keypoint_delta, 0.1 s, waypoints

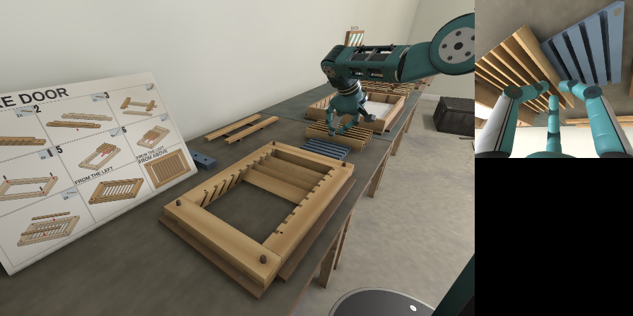R 322 299 731, -4 93 36, -99 -9 12, 20, tips 0 -18 153, 16 9 153, -16 9 153. Base. Camera 357, -1 48 88, 100 2 0

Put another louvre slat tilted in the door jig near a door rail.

R501502500494500500502500500t500499500i500500499m500500500 B500500500
